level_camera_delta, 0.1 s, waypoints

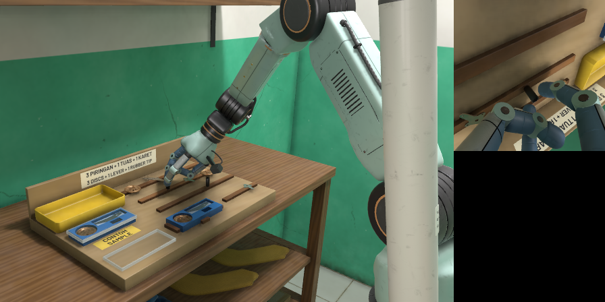R -123 457 1007, -61 79 -6, -79 -61 -8, 30, tips 0 28 103, 18 10 147, -18 10 147. Base. Camera 515, 1 35 94, 100 -3 0

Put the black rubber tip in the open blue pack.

R500508500500501499499t500500499i499500499m501499499 B500500500
